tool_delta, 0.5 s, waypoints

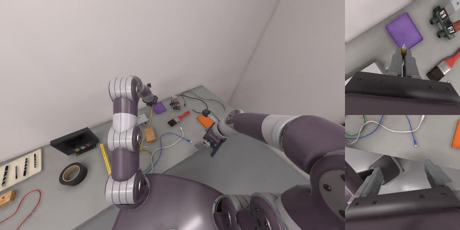R 150 499 284, -29 92 25, 62 -2 78, 94. L -145 610 645, 9 88 47, 98 0 -19, 10. Base. Camera 741, 0 75 66, 100 0 0

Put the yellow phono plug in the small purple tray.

R500500500 L553519595492500512491 B500500500
